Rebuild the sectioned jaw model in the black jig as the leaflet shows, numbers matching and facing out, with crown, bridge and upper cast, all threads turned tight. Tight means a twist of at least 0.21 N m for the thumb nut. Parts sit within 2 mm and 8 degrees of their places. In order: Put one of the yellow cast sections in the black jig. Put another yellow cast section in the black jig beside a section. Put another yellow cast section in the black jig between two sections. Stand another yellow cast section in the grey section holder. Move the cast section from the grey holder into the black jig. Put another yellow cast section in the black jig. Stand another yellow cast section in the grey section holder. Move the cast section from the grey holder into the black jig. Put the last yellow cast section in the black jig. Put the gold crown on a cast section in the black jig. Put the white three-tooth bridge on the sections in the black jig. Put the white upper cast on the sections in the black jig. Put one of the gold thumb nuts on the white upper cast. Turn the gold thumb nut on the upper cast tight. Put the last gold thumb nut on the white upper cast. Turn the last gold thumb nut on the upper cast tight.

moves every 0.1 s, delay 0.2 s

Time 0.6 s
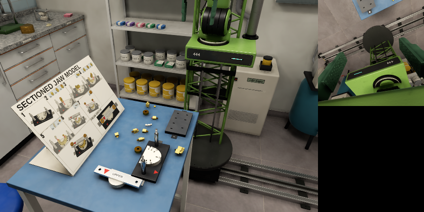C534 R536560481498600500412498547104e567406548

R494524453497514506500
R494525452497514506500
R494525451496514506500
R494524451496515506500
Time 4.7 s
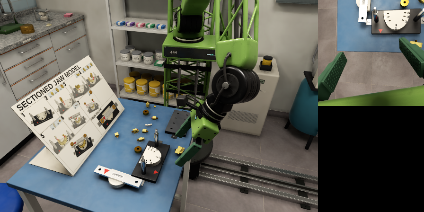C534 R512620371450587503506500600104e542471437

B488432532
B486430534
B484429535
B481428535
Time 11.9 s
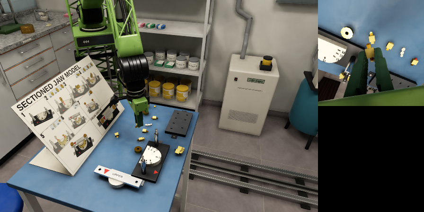C534 R480644422506600499460503592014e451487487

R512498478507502482500
R512498477507502481500
R511499477507502481500
R510499478507502481500
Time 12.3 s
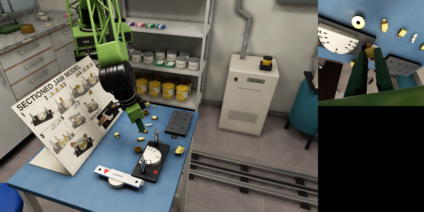C534 R484642414530595509464503593014e442493480

R510499481507502481500
R510500481507502481500
R509502479508502482500
R510503476508502482500
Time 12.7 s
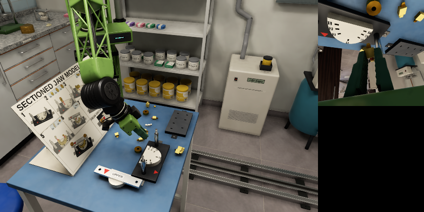C534 R489641405554582516467503594014e434503472

R510506478507502481500
R508507482507502481500
R506508486506502484500
R505511489505501487500
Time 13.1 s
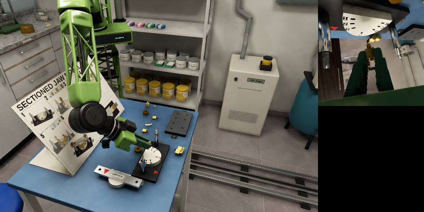C534 R492643396574563523470501595014e429520463

R503514493503501492500
R501517497
R500511500
R500504500
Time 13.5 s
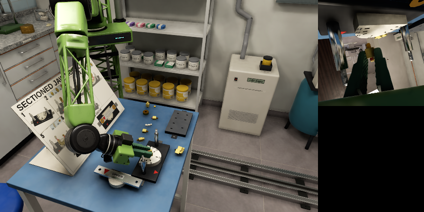C534 R494648391583550525472500596014e425535458

hold
hold
R501504500501502501500
R501506500501503501500
R500507500
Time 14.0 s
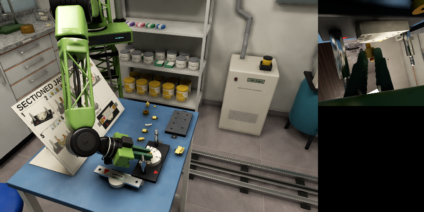C534 R494650391583550525472500596014e425538457

R500506500500501500500
hold
hold
hold
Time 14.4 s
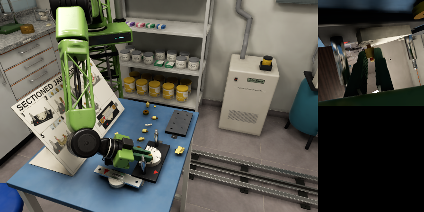C534 R494652391584550522475499597014e425538457

R500503501
R500505501
hold
R500500501500499500510
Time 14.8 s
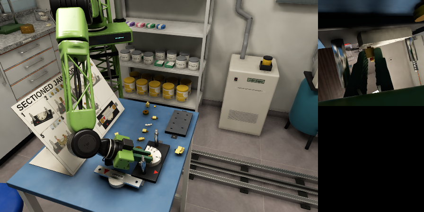C534 R494653391584550522475499597014e426539457

R500500501500500500508
hold
hold
hold
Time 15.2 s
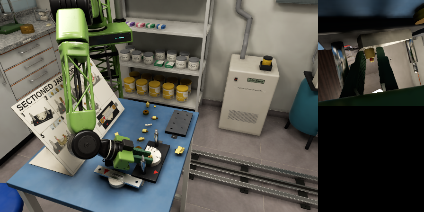C534 R494653391584550522475499597022e426539457

hold
R500491500
R499483502
R496485510500502503500
R493494520500505506503
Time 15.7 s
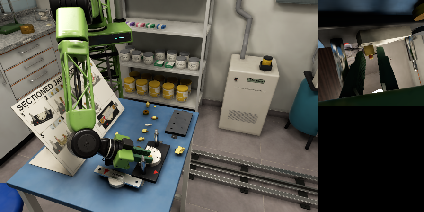C534 R494651391584550522475499597022e425538457

R489501531500509509503
R485506539499511511500
R483508543499511512500
R483509544500512513500
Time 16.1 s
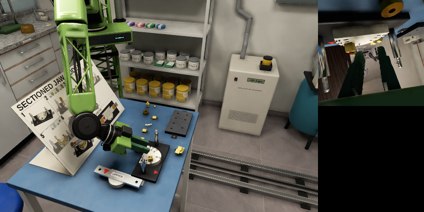C534 R491649401580558514485497599025e425524461

R482509545500512513500
R482509546500512513503
R483509544500512512500
R484508541500511512500
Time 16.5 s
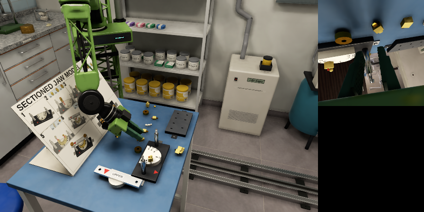C534 R483653420570571499504497600027e427506469

R487506532500508510500
R491505523500505507500
R495503512500503504500
hold
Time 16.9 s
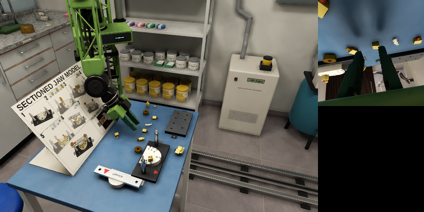C534 R477656436558581490519499598028e431495475

hold
hold
hold
hold
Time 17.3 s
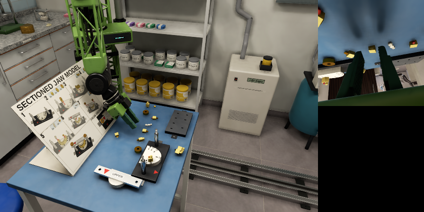C534 R476656438556582488521500598028e432493477

R501500499
hold
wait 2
R508503498
R515507497
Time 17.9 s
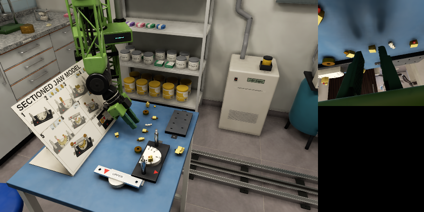C534 R476656438556582489520500598028e432493477

R518509496499501500500
R516509497499501499500
R510510498
R504513499500500500489
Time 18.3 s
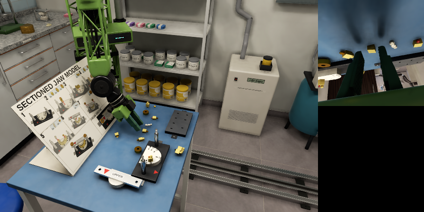C534 R481659437556582488521500598028e436496476

R501509499
R502504500
hold
hold
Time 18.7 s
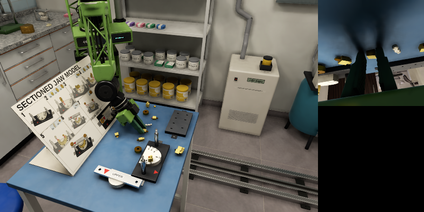C534 R484663436556582488521500598017e439500475

R500500500500500500483
hold
hold
hold
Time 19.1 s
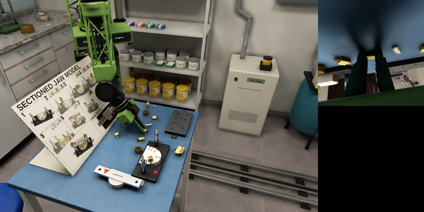C534 R484663436556582488521500598015e439500475

hold
hold
R500490500
R500480499
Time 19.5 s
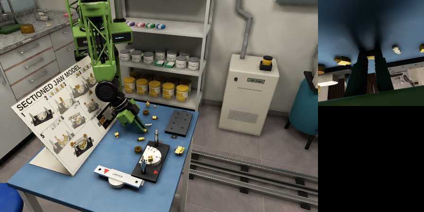C534 R484663436556582488521500598014e439500475

R500476497497497500500
R500481495494494501500
R500487495491491501500
R501490496488488501500
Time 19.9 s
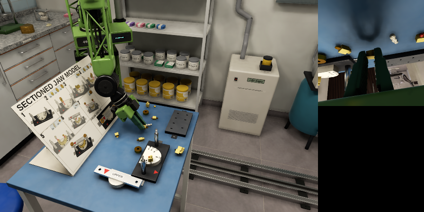C534 R484657435556582487520502598014e438495477

R501492494487487502500
R501491493487487502500
R501489493487487501500
R500489493487487501500
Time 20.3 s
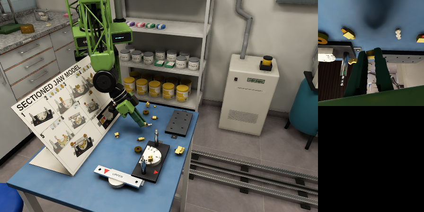C534 R484652433557581483503518598014e437491479

R500489493486487502500
R501489493486487502500
R502491492487487502500
R501492491487487501500
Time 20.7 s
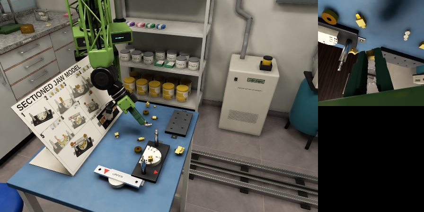C534 R485647430559578479484537591014e436489481

R501492490487487501500
R501492490487487502500
R502493490487487502500
R502494489487487501500
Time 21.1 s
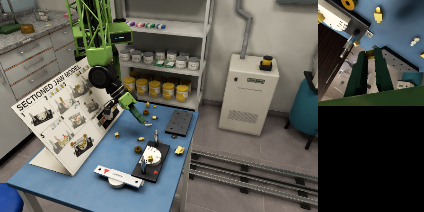C534 R485643426561575475466553577014e435487481

R501495489487487501500
R501495490486486502500
R502496491486487502500
R501497491487487501500
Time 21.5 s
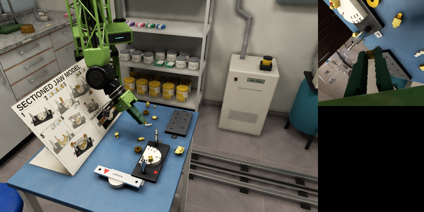C534 R486641422565572473451566558014e433488480

R501497490487487501500
R501497489487487502500
R502497489487487502500
R502498489487487501500
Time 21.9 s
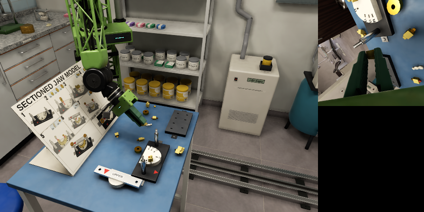C534 R486639418568568473440573532014e432490479

R501498489487487501500
R502499489486487502500
R502499489487487502500
R502500488487487501500
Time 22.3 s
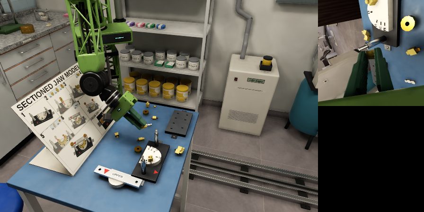C534 R487638413572564473434575505014e430492476

R501500488487487501500
R501500489487487502500
R501499490486487502500
R501499490486487501500
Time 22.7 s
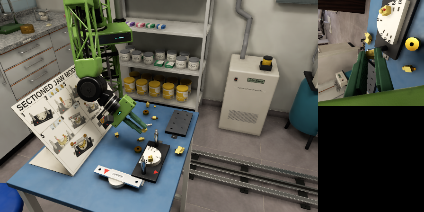C534 R488638408575561476434572477014e428496474

R501500490487487501500
R501501491487487502500
R502501492487487502500
R502500492487487502500
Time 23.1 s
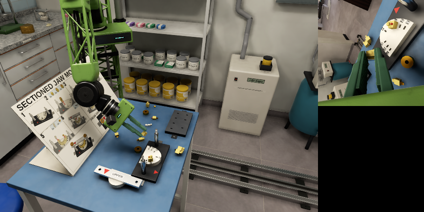C534 R488638404578558479440563451014e426500472

R501501490487487501500
R501502489487487501500
R501504488487487502500
R501503488486487502500
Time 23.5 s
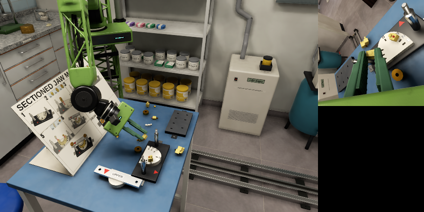C534 R489638400581557483450549429014e425503470

R501504489487487501500
R500506490487487501500
R500506491487487502500
R501504493486487502500
